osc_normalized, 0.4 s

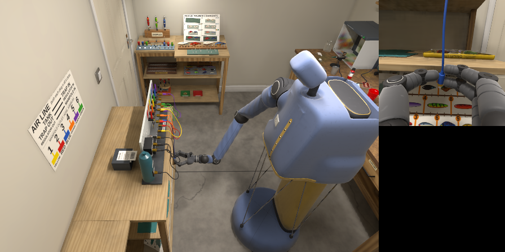R 773 -352 483, 100 1 6, 1 -100 -3, 8, tips 0 -17 159, 15 12 160, -15 14 160. Base. Camera 657 935 2076, -1 -73 -69, -100 1 0

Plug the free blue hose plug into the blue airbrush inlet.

[-0.184, -0.005, 0.114, -0.008, 0.009, 0.017, 1.00, 0.000, 0.083, -0.055, 0.000, -0.065, -0.042, 0.000, -0.069, -0.041, 0.000, 0.000, 0.000]
